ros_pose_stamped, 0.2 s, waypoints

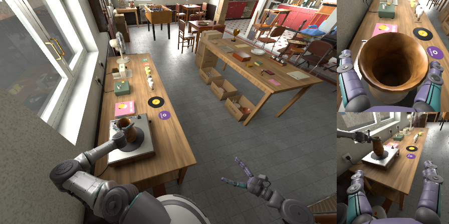R 284 -96 1170, 31 92 -23, 95 -31 2, 83, tips 0 -50 96, 8 49 97, -8 49 97. L 306 504 1020, 66 62 -44, 68 -73 0, 83, tips 0 60 90, 8 -60 91, -8 -62 90. Camera 49 38 1641, 59 33 -74, 49 -87 0
right_pose: {position: {x: 0.2843, y: -0.0962, z: 1.1701}, orientation: {x: -0.631, y: -0.465, z: -0.507, w: 0.358}}
right_gripper: {position: 0.0832}
right_thumb: {thumb_x: 0.0000, thumb_y: -0.0498, thumb_z: 0.0961}
right_index: {index_x: 0.0076, index_y: 0.0490, index_z: 0.0969}
right_middle: {middle_x: -0.0076, middle_y: 0.0490, middle_z: 0.0969}
left_pose: {position: {x: 0.3058, y: 0.5035, z: 1.0197}, orientation: {x: -0.788, y: -0.312, z: -0.494, w: 0.195}}
left_gripper: {position: 0.0832}
left_thumb: {thumb_x: 0.0000, thumb_y: 0.0599, thumb_z: 0.0902}
left_index: {index_x: 0.0076, index_y: -0.0602, index_z: 0.0911}
left_middle: {middle_x: -0.0076, middle_y: -0.0624, middle_z: 0.0898}

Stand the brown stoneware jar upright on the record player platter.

right_pose: {position: {x: 0.2844, y: -0.0963, z: 1.1701}, orientation: {x: -0.631, y: -0.465, z: -0.507, w: 0.358}}
left_pose: {position: {x: 0.2971, y: 0.4956, z: 1.0254}, orientation: {x: -0.789, y: -0.312, z: -0.492, w: 0.194}}
left_thumb: {thumb_x: 0.0000, thumb_y: 0.0598, thumb_z: 0.0903}
left_middle: {middle_x: -0.0076, middle_y: -0.0611, middle_z: 0.0906}
